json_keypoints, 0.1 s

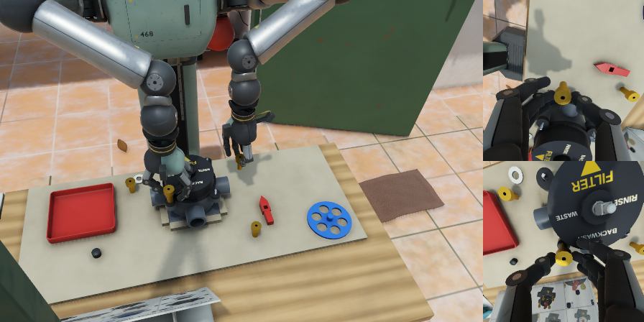R 552 -64 155, 0 -1 -100, 17 99 -1, 21, tips 0 -20 145, 23 29 147, 0 20 147, -23 29 147. L 458 146 129, -1 0 -100, 99 17 -1, 22, tips 0 20 145, 23 -29 146, 0 -20 147, -23 -29 146. Base. Camera 1189 -75 930, -65 20 -73, 25 97 4
{"right": {"points": [552.2, -62.4, 275.2, 548.3, -84.0, 155.4, 555.4, -43.1, 155.0], "thumb": [0.0, -19.6, 145.0], "index": [23.0, 29.4, 146.7], "middle": [0.0, 19.6, 146.8], "ring": [-23.0, 29.3, 146.6]}, "left": {"points": [458.4, 146.3, 249.1, 478.3, 149.9, 129.0, 437.2, 143.0, 129.3], "thumb": [0.0, 19.5, 145.1], "index": [23.0, -29.1, 146.5], "middle": [0.0, -19.8, 146.6], "ring": [-23.0, -29.1, 146.3]}, "base": [0.0, 0.0, 0.000]}

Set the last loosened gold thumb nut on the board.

{"right": {"points": [551.9, -62.9, 275.2, 555.2, -76.4, 155.3, 547.5, -51.0, 155.2], "thumb": [0.0, -10.5, 141.9], "index": [23.0, 29.9, 146.6], "middle": [0.0, 4.9, 141.4], "ring": [-23.0, 29.4, 146.5]}, "left": {"points": [461.3, 163.2, 203.4, 474.9, 164.1, 83.4, 448.1, 163.0, 83.4], "thumb": [0.0, 8.5, 141.3], "index": [23.0, -29.2, 146.4], "middle": [0.0, -4.2, 141.0], "ring": [-23.0, -29.2, 146.2]}}
